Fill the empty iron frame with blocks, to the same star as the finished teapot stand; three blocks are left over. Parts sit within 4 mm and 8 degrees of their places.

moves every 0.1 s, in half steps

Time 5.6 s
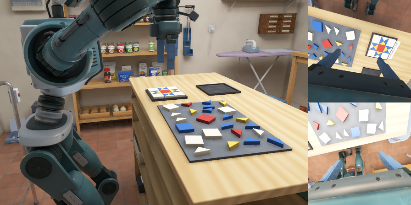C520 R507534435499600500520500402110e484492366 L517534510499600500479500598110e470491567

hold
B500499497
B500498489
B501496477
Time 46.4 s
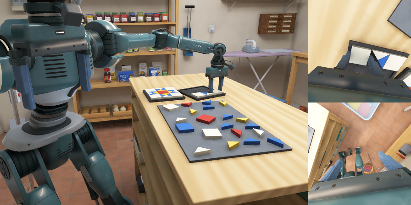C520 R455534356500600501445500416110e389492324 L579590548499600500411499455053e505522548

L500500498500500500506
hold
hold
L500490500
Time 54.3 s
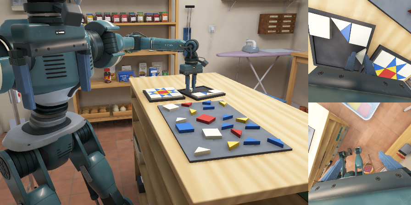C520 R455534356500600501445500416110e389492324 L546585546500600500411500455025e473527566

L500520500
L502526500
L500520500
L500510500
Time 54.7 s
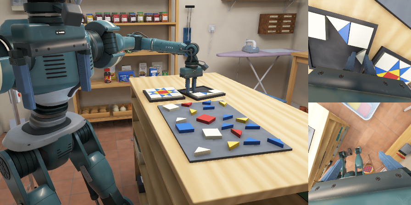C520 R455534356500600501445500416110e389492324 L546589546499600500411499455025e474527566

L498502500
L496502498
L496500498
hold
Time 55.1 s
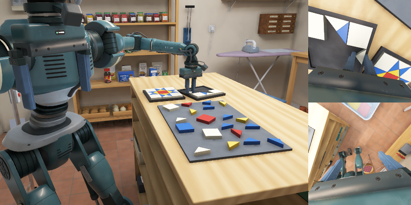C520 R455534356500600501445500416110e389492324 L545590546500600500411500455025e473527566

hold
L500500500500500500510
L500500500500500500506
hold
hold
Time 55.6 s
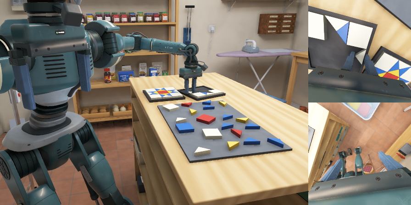C520 R455534356500600501445500416110e389492324 L545590546500600500411500455031e473527566

L500498500
L500484500
L500468498500498500503
L502460486500492500500
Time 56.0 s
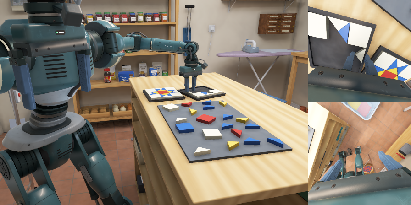C520 R455534356500600501445500416110e389492324 L545586546500600500411500454032e473526566

L506458468500480500500
L513462439500460500500
L518470412500442500500e546498483
L520480398500434500500
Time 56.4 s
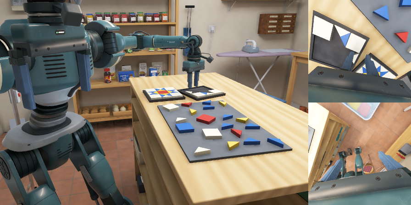C520 R455534356500600501445500416110e389492324 L548579534500600500426500432034e478526564

L520486398500432500500
L520496398500432500500
L520500398500432500500
L520506396498432500500
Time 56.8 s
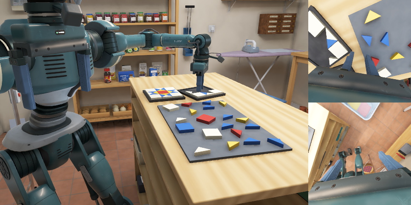C520 R455534356500600500445500416110e389492324 L552577513500600501467500406034e492523558

L520510400498432500500
L516518415500442500500
L514522433500456500500
L509520461500474500500
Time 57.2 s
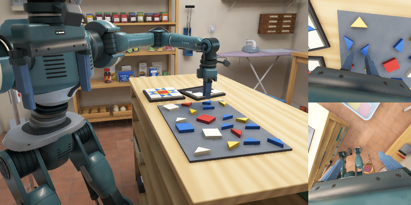C520 R455534356500600501445500416110e389492324 L555580495500600501507501400034e504521549

L504514482498488500500
L500508496
hold
hold
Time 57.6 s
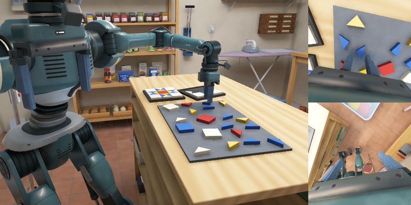C520 R455534356500600501445500416110e389492324 L556582492500600500513500401034e505521548

hold
hold
L500518500
L502534500
L502534502
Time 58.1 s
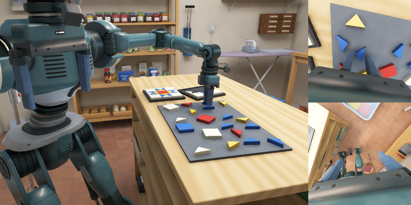C520 R455534356500600501445500416110e389492324 L556587492499600500512500401034e505521547

L500522502500498500500
L500512500
hold
L500500500
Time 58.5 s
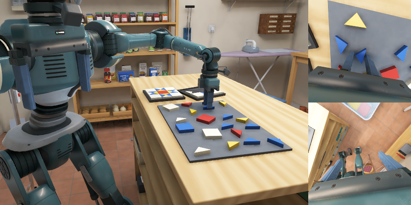C520 R455534356500600501445500416110e389492324 L556589492500600500513500401034e506521547

L500500500500500500484
hold
L500500500
hold
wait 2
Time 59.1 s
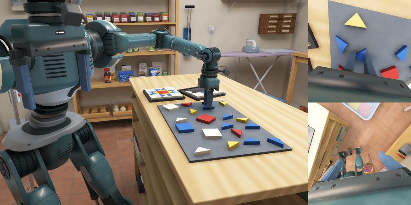C520 R455534356500600501445500416110e389492324 L556589492500600500513500401025e506521547

L500488500500500500504
L500476504
L498462520500496500500
L495458544500492500500
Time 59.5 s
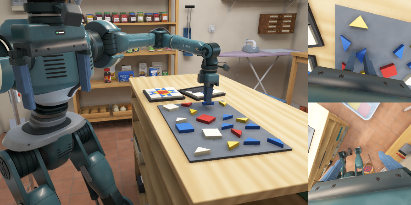C520 R455534356500600501445500416110e389492324 L556583495500600500515500401025e504521549

L493464580500486500500
L487476607500480500500
L486488621500478500500
L487496623502478500500e431516540
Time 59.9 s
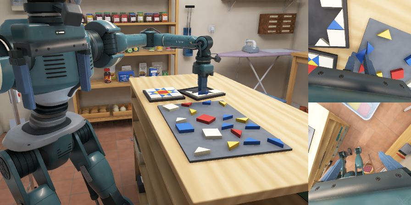C520 R455534357500600501445500416110e389492324 L554579514500600499527499404025e492522558

L487506625502476500500e436520533
L488512619502478500500e440518527
L488518601500482500500e455512519
L491522579502486500500
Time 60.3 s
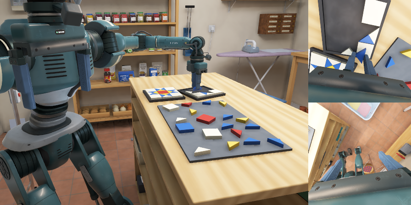C520 R455534357500600501445500416110e389492324 L551582541500600499543499409025e480526564

L494518548502490500500
L498512520
L499508506
hold
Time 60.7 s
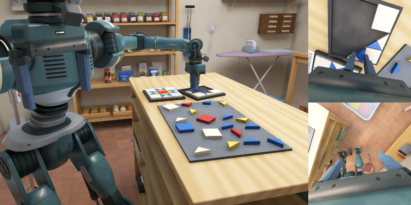C520 R455534356500600501445500416110e389492324 L550584545500600500545500411025e477526565

hold
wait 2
L500504498
L500510498
L498520500
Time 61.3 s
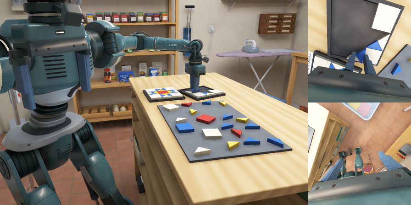C520 R455534356500600501445500416110e389492324 L550585545500600500545500411025e477526565

L498522500
L498516498
L498508496
hold
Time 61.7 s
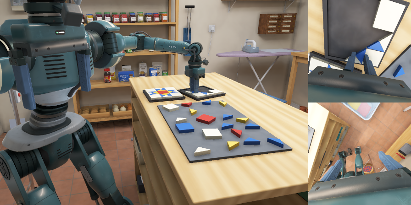C520 R455534356500600501445500416110e389492324 L550588544500600500545500411025e477526565

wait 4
L500500502
hold
hold
hold
L500500500500500500510
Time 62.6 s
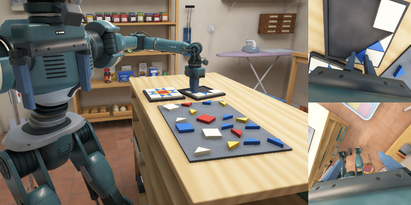C520 R455534356500600501445500416110e389492324 L550588545500600500545500411025e477526565

L500500500500500500506
hold
hold
L500494500
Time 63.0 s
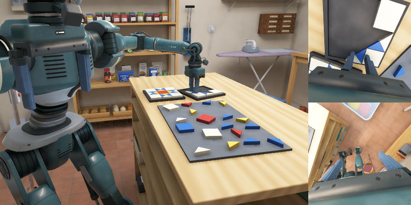C520 R455534356500600501445500416110e389492324 L550588545500600500545500411031e477526565

L500484500
L495472493500500500530
L488464480
L473462457500498500500
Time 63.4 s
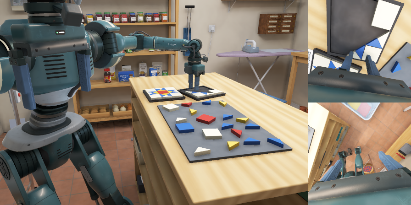C520 R455534356500600501445500416110e389492324 L549583543500600500545500411042e476526565

L454464428500496502500e485506504
L438474408500494502500e485508504
L435482400498494500500e490508503
L434492398498494500500e502504498
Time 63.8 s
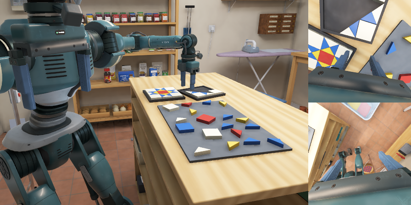C520 R455534356500600501445500416110e389492324 L537577526500600500549500413061e473527566

L433498399e510496497
L433504399500496502500e523494493
L433508399500494502500e536492488
L439514406498494500500e540490485
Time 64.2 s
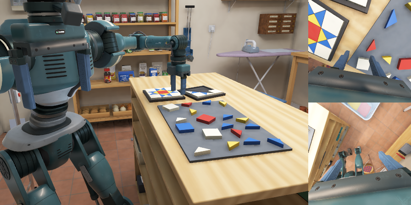C520 R455534356500600501445500416110e389491324 L525577508500600501551500414061e478526565

L449522423498496502500e540490485
L466522448e532494488
L483520474500498502500
L495512489
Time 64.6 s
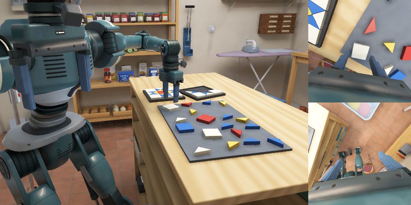C520 R455534356500600501445500416110e389492324 L516581494500600500553500415061e485525562

hold
hold
hold
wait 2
L502518502
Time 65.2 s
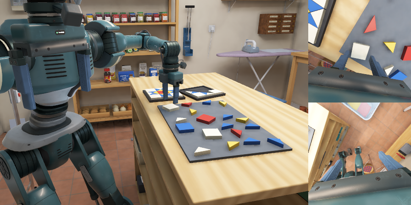C520 R455534356500600501445500416110e389492324 L516582493500600500554500416061e485524562

L502534504
L500536502
L500526500
L500514500
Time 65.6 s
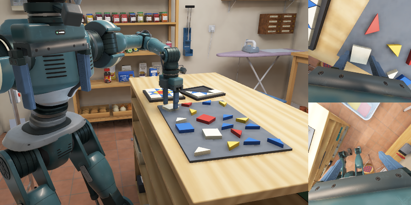C520 R455534356500600501445500416110e389492324 L516589493500600500554500416061e485524561

hold
hold
L500500500500500500484
hold
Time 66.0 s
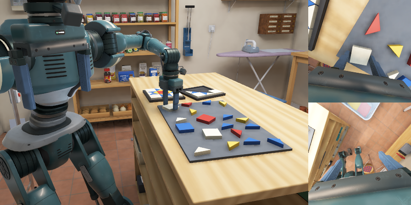C520 R455534356500600501445500416110e389492324 L516589493500600500554500416056e485524561

hold
hold
hold
hold
L500488500
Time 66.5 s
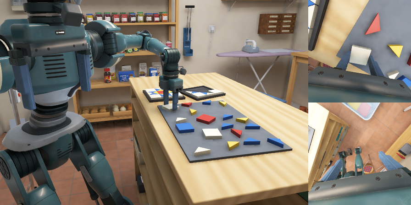C520 R455534356500600501445500416110e389492324 L516589493500600500554501416052e485524561

L502476504
L508466517
L516464538500502500500
L526468568500504500500
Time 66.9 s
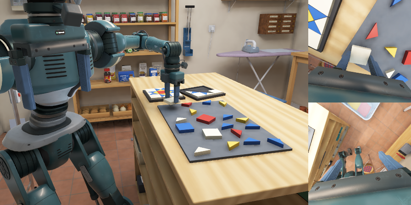C520 R455534356500600501445500416110e389492324 L518582499500600500553500415052e481525563

L536476589500504500500e437514523
L542486602500504500500e442516517
L542492604500504500500e450514512
L542496606502504500500e463508508
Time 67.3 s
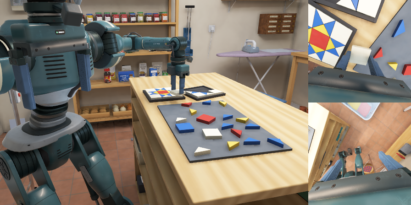C520 R455534356500600501446500416110e389492324 L527579520499600499550500414052e469528567

L542498606502504498500e475504503
L542504604502504498500e481502504
L542506604502504498500e492502501
L542510604502504500500
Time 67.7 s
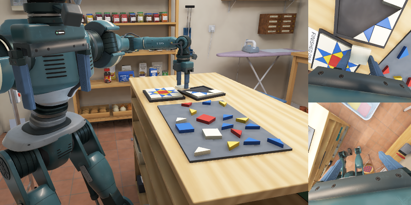C520 R455534356500600501445500416110e389492324 L534580539500600500548500412052e465528568

L542512602500504500500
L536516587500504498500e514498498
L528518568502504498500e512502497
L518516538
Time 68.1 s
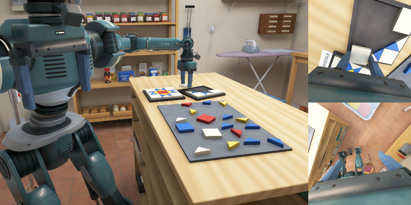C520 R455534356500600501445500416110e389492324 L542583559500600499546500411052e467528568

L510512517
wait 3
L500500500
hold
hold
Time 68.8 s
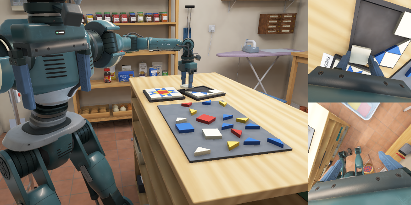C520 R455534356500600501445500416110e389492324 L543584560500600500545500411052e468528567

L500504500
L500510500
L500520500
L500526500
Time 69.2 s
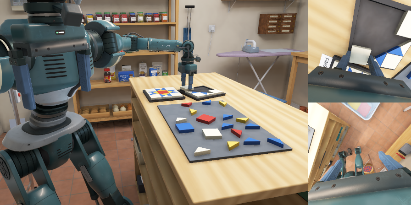C520 R455534356500600501445500416110e389492324 L543587560500600500545500411052e468528567

L500520500
L500510500
L498502502
L494500501
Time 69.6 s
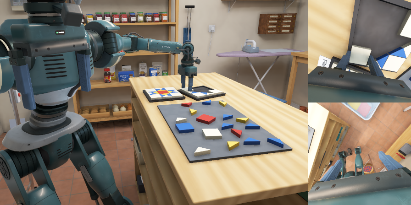C520 R455534356500600501445500416110e389492324 L543589560500600500545500411052e468527567

hold
hold
hold
L500500500500500500510
L500500500500500500506
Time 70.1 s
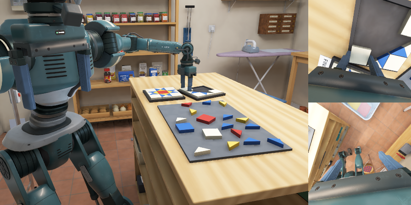C520 R455534356500600501445500416110e389492324 L542589560500600500545500411053e467528568

hold
hold
L500492500
L500476500
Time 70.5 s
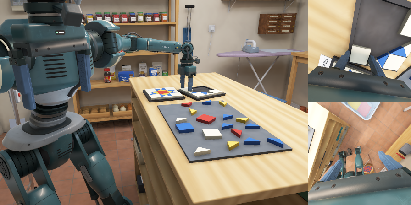C520 R455534356500600501445500416110e389492324 L542588560500600500545500411058e467527568

L503464494500500500476
L506460481e506500499
L515462455e523502495
L527466427e537500490
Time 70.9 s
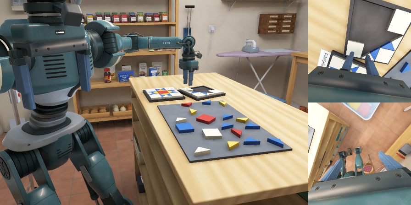C520 R455534357500600501445500416110e389492324 L544580554500600500545500411034e469527567

L533472405
L535482395
L535492395500498500500
L535498393
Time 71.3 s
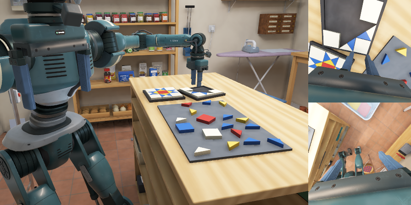C520 R455534356500600500445500416110e389491324 L552577532500600500546500411034e481525563

L535502393
L535508395
L531516405498498500500
L525520422
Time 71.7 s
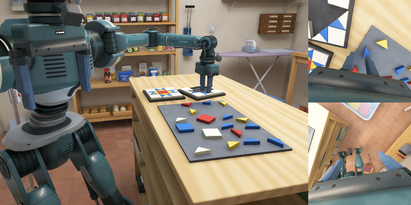C520 R455534356500600501445500416110e389491324 L558579511500600500547500412034e495522556

L518520450
L509516475
L501512492
hold
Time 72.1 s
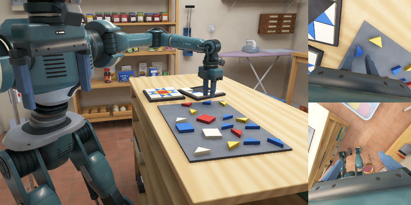C520 R455534356500600501445500416110e389491324 L560582506500600500547500412034e500521552

L500500500
hold
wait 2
L502518500
L502534498
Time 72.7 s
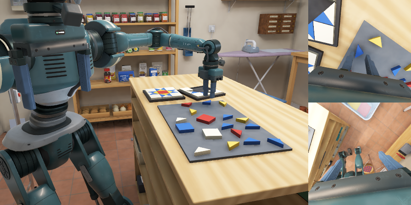C520 R455534356500600501445500416110e389491324 L560583506500600500547500412034e500521552

L500536500
L500524500
L500512500
hold
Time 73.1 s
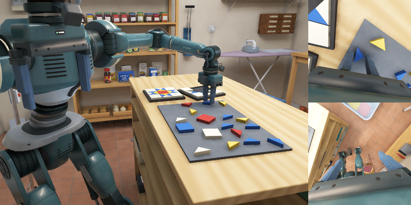C520 R455534356500600501445500416110e389491324 L560589506500600500547500412034e501522551

hold
L500500500500500500484
hold
hold
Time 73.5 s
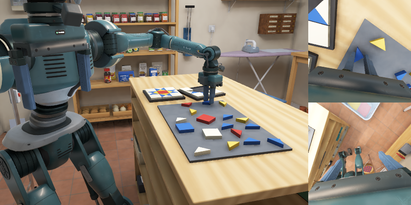C520 R455534356500600501445500416110e389491324 L560589506500600500547500412027e501522551

hold
hold
L500500500500500500493
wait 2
L500488500
L500476502
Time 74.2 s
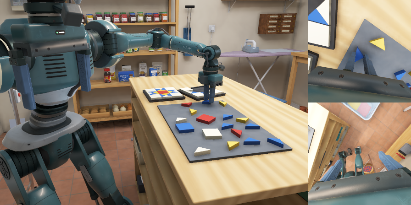C520 R455534356500600501445500416110e389491324 L560587506500600500547500412025e501522551

L496464516
L490458537
L480462568
L473474591
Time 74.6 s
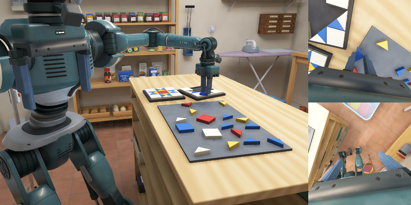C520 R455534356500600501445500416110e389491324 L558580513500600500547500412025e495522556

L469488605500502502500e431518538
L469498607e436522533
L469508607502502500500
L472512603
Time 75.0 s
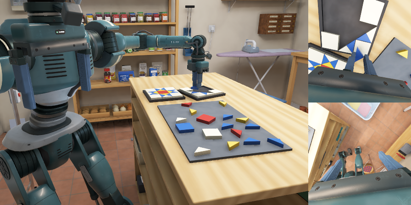C520 R455534356500600501445500416110e389491324 L552579536500600499546500411025e481525563

L475518590
L480520570
L487518541
L496514518
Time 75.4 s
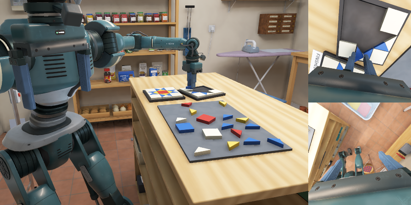C520 R455534357500600501445500416110e389491324 L547583551500600500546500411025e473526566

hold
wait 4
L500500500
hold
L500506500
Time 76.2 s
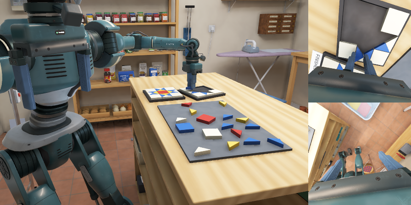C520 R455534356500600501445500416110e389491324 L547584551500600500546500411025e473526566

L500512500
L500518500
L500522500
L498518500
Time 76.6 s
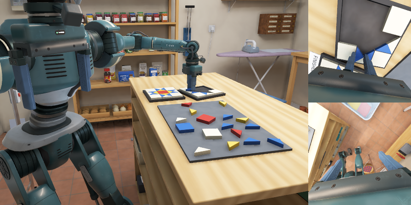C520 R455534356500600501445500416110e389491324 L547587551500600500546500411025e474526566

L496508500498502500500
hold
L498500500500500500500
hold
